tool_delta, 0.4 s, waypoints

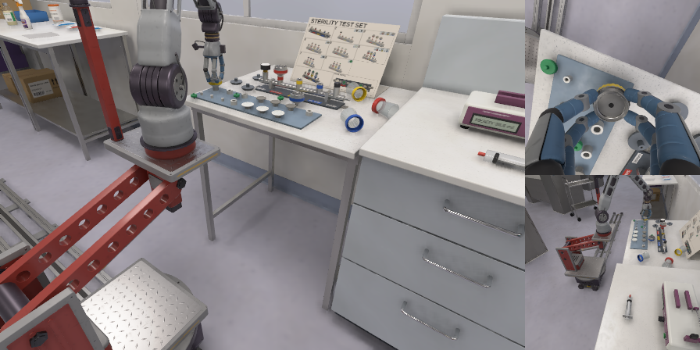R -204 395 1364, 0 100 0, 24 0 97, 36, tips 19 -27 146, 18 24 147, -18 24 146, -18 -27 147. Base. Camera 1316, 0 55 83, 100 0 0

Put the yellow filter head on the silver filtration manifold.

R500500485500500500484t500511497i500480494m500481494r500521494
